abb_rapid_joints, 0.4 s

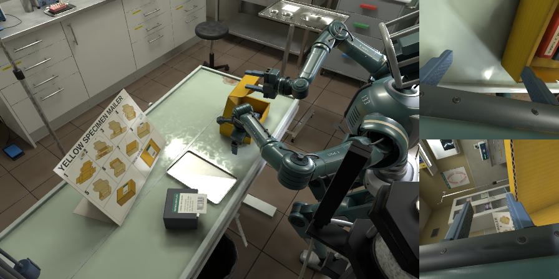R joints 117 -5 -109 95 -148 84 21, 546 114 264, 99 7 -11, -11 -1 -99, 54. L joints 106 60 -109 100 107 -69 41, 486 259 71, 11 -28 -96, 7 -96 28, 110. Torso joints 315. Base. Camera 158 1011 909, 38 -59 -72, -84 -54 0
T_ROB_R: MoveAbsJ [117.0,-4.9,-108.8,95.5,-148.3,84.2,21.2], vmax, fine, tool0;
T_ROB_R: g_MoveTo 53.7;
T_ROB_L: MoveAbsJ [106.4,59.5,-109.0,99.6,106.6,-69.3,41.0], vmax, fine, tool0;
T_ROB_L: g_MoveTo 110.0;
Set_torso [315.2];
Set_base [0.0,0.0,0.0];

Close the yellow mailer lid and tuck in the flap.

T_ROB_R: MoveAbsJ [114.3,-3.0,-98.4,83.0,-119.8,76.9,-1.7], vmax, fine, tool0;
T_ROB_R: g_MoveTo 54.0;
T_ROB_L: MoveAbsJ [106.1,58.2,-110.2,99.6,104.6,-69.7,42.4], vmax, fine, tool0;
T_ROB_L: g_MoveTo 109.9;
